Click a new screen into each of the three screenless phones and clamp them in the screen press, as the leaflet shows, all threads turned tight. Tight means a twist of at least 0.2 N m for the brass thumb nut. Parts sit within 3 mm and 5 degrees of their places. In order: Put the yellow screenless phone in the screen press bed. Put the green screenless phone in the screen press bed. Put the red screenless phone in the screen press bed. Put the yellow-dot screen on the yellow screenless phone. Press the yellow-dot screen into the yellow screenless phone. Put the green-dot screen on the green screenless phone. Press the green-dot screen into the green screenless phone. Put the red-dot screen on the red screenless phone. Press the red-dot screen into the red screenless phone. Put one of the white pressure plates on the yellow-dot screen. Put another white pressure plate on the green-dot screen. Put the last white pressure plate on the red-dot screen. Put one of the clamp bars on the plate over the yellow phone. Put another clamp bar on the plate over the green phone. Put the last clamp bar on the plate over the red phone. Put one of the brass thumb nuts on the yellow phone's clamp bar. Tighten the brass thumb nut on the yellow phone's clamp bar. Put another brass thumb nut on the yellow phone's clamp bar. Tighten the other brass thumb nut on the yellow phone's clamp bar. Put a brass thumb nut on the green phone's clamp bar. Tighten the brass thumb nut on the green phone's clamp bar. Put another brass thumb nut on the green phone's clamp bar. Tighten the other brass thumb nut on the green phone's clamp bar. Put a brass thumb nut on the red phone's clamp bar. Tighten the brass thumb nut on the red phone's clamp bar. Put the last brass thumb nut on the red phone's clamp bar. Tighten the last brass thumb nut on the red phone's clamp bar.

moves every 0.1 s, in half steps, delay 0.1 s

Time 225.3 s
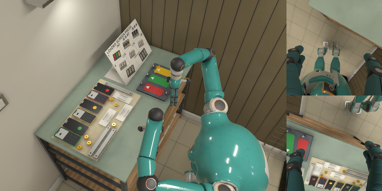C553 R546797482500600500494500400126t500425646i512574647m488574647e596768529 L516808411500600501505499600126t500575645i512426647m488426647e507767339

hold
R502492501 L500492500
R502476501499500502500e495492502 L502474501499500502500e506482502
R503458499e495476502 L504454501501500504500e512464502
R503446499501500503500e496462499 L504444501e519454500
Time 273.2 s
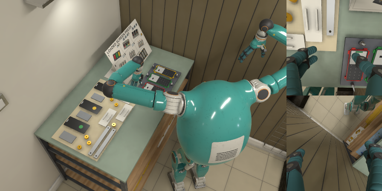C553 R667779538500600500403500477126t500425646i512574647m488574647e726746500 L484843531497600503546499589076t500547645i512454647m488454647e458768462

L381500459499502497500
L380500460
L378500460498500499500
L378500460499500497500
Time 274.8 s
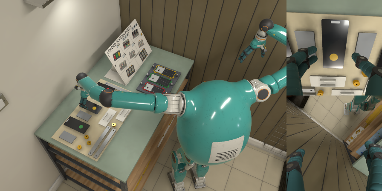C553 R668779538500600500403500477126t500425646i512574647m488574647e726746500 L411852505501600500547499588076t500547645i512454647m488454647e457770451

L503520499
L503538499e500508511
L503540499e500512513
L500528500499500502500e500514506
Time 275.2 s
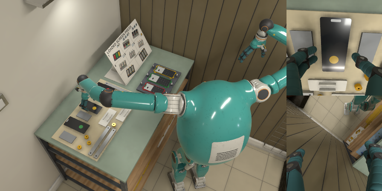C553 R667779538500600500403500477126t500425646i512574647m488574647e726746499 L412857505501600501547499588076t500547645i512454647m488454647e457772453

L501528498
L500520500
L500516500
L500510500
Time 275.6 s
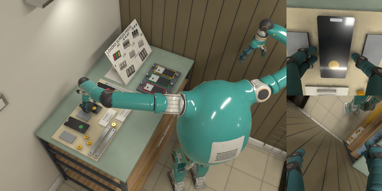C553 R667779538500600500403500477126t500425646i512574647m488574647e726746499 L412862505500600500547500588076t500547645i512454647m488454647e457775454

L500504500
Li500499500m500499500
hold
L500504500501500498500
hold
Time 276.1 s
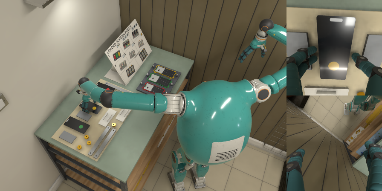C553 R668779538500600500403500477126t500425646i512574647m488574647e726746499 L412862505500600499547501588076t500547645i512454646m488454647e457775454

hold
Lt500496500i500504500m500504500
Lt500495500i500505500m500505500
Li500505500
Lt500495500i500506500m500505500
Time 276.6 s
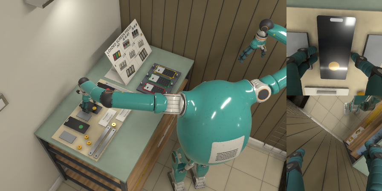C553 R668779538500600500403500477126t500425646i512574647m488574647e726746499 L411863505500600499547501588071t500544645i512456646m488456646e457775454

Lt500495500m500505500
Lt500495500
L501506503t500499500i500505500m500505500
Li500501500m500501500
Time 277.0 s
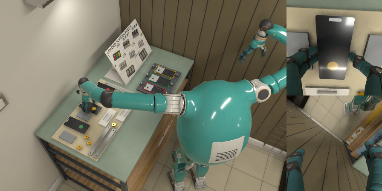C553 R668779538500600500403500477126t500425646i512574647m488574647e726746499 L411863505500600499547501588066t500539645i512456646m488456646e457775454

Lt500496499i500503500m500503500
L503508503t500494499i500505500m500505500
hold
Li500507500m500506500
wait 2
L501480503
L505450504
L519418507
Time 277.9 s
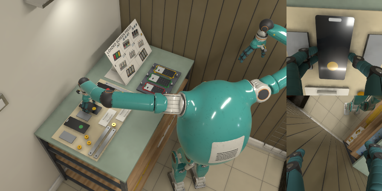C553 R667779538500600500403500477126t500425646i512574647m488574647e726746499 L412860505500600499547500588064t500539645i512458646m488458646e457772453

L544412513
L577440527
L607474539
L621492542498500499500
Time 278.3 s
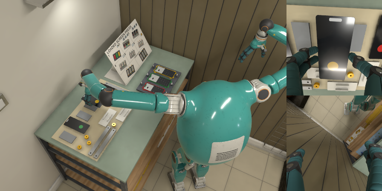C553 R668779538500600500403500477126t500425646i512574647m488574647e726746499 L425845510500600500547500588064t500539645i512458646m488458647e458763447

L621492542
L623492543
L621492547500500500500
L618494550
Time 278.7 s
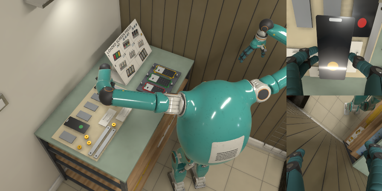C553 R667779538500600500403500477126t500425646i512574647m488574647e726746499 L451844520500600500547500588064t500539645i512458646m488458647e458763450

L614496555e502522556
L611496564
L608496572
L602496578
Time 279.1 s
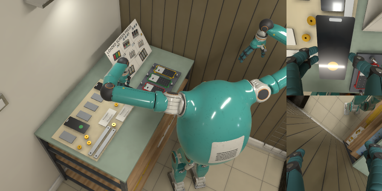C553 R667779538500600500403500477126t500425646i512574647m488574647e726746499 L476843533500600500547500588064t500539645i512458646m488458647e459769465

L598498583
L595500586
L594500588
L594498590
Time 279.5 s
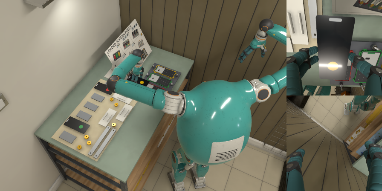C553 R667779538500600500403500477126t500425646i512574647m488574647e726746499 L497842552500600499547500588064t500539645i512458646m488458647e468777488

L594500588
L591506587502498501500
L586510581
L575514571
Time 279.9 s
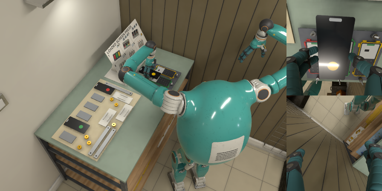C553 R667779538500600500403500477126t500425646i512574647m488574647e726746499 L517843571500600499546501589064t500539645i512458646m488458647e484782508

L562518558
L548522544
L533518533
L517512517
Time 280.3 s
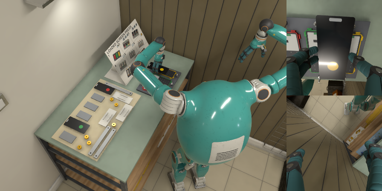C553 R668779538500600500403500477126t500425646i512574647m488574647e726746499 L530847583500600499546501589064t500539645i512458646m488458647e497784517

hold
hold
hold
L521508505
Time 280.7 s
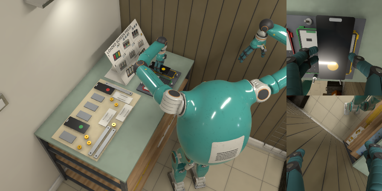C553 R667779538500600500403500477126t500425646i512574647m488574647e726746499 L531848584500600500546500589064t500539645i512458646m488458647e498784518

L540514512498500499500
L550518513
L547518512
L529526508500500500500
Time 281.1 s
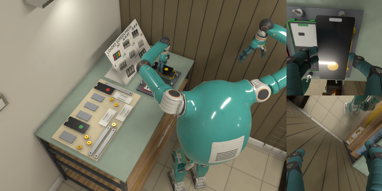C553 R668779538500600500403500477126t500425646i512574647m488574647e726746499 L540851586501600499546501589064t500539645i512458646m488458647e506786522

L508530503
L500530500
L500522500
L500514500
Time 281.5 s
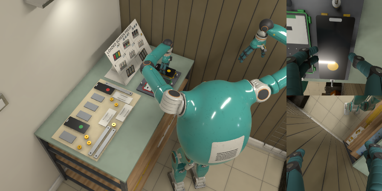C553 R667779538500600500403500477126t500425646i512574647m488574647e726746499 L542857587500600499546501589064t500539645i512458646m488458647e508789522

L500510500
L500506500
hold
hold
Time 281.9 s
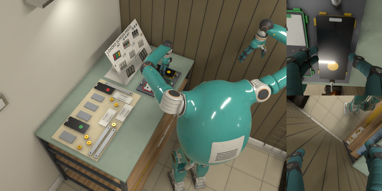C553 R667779538500600500403500477126t500425646i512574647m488574647e726746499 L542859587500600499546501589065t500540645i512458646m488458647e509790522

Lt500496500i500503500m500503500
Lt500499500i500501500m500501500
Lt500501500i500499500m500499500
Lt500502500i500498500m500498500
Lt500502500i500498500m500497500
Li500498500m500498500
Lt500503500i500501500m500501500
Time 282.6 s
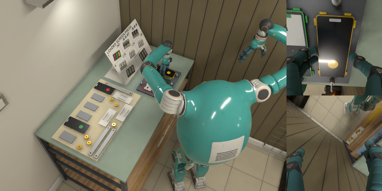C553 R667779538500600500403500477126t500425646i512574647m488574647e726746499 L542859587500600499546501589070t500543645i512456646m488456647e509790522

Li500501500
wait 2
L500484500t500491500i500509500m500508500
L498470499t500488500i500512500m500512500
L499474497t500488500i500512500m500512500
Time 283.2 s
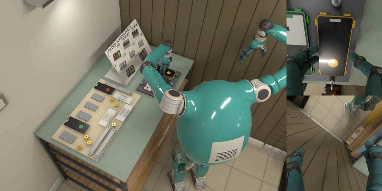C553 R667779538500600500403500477126t500425646i512574647m488574647e726746499 L542856587500600499546501589058t500537645i512463646m488462647e508788522

L498492495501500498500t500497500i500502500m500503500
Lt500495499i500504499m500504499
Lt500497500i500503500m500503500
Lt500496500i500504500m500505500
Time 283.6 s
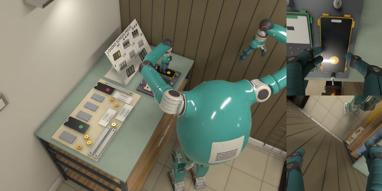C553 R667779538500600500403500477126t500425646i512574647m488574647e726746499 L542855587501600499546500589044t500531645i512469646m488469646e506788521

Li500504501
L500510500t500494499i500504500m500504500
L500520500t500499500i500502500m500501500
L500522500t500495499i500503499m500504499
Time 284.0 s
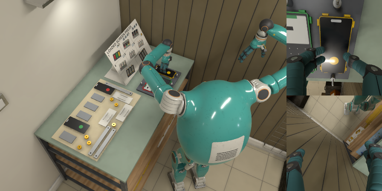C553 R667779538500600500403500477126t500425646i512574647m488574647e726746499 L542857587501600499546500589036t500526645i512473646m488473646e507789521

L499514502t500502501i500500501m500499500
L494506504i500499500m500499500
L490502505
L490502503
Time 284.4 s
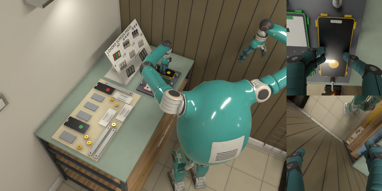C553 R668779538500600500403500477126t500425646i512574647m488574647e726746499 L541858587501600499546500589037t500527645i512473646m488473646e507790521

L495498502
L497486501t500501500i500500501
L500476500t500501500
L503484499
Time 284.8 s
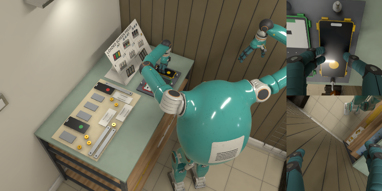C553 R667779538500600500403500477126t500425646i512574647m488574647e726746499 L540856588501600500546500589038t500528646i512473647m488473646e507788521

L503502497
L503506499
hold
hold
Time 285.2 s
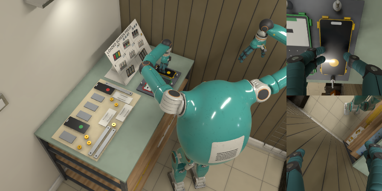C553 R667779538500600500403500477126t500425646i512574647m488574647e726746499 L540856587501600499546500589039t500528646i512473647m488473646e507788521

hold
Lt500503500i500497500m500497501
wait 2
Lm500499500
L503502499502500501500
